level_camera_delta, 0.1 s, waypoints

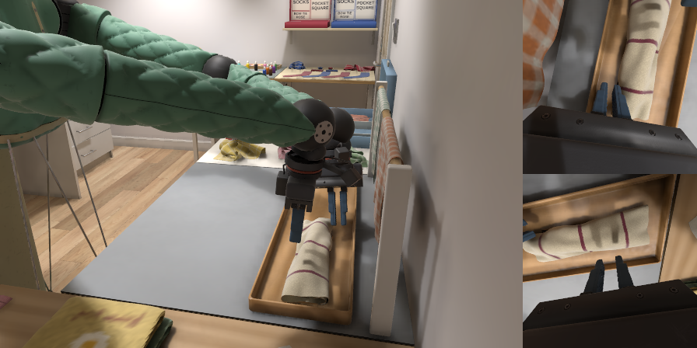R 61 397 686, -8 100 2, -17 1 -99, 21. L 164 443 812, 1 87 -49, -97 13 22, 10. Base. Camera 494, 0 38 93, 100 1 0

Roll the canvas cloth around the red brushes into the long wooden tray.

R500499499 L500518490500499499496 B500500500
